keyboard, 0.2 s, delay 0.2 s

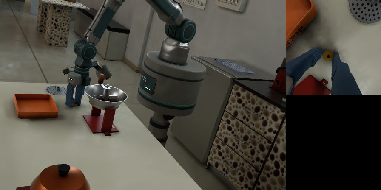R -178 566 1226, 0 100 0, 52 0 86, 34. Camera 580, 8 35 93, 98 -22 0

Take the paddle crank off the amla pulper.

> d1 r7 w2 z6
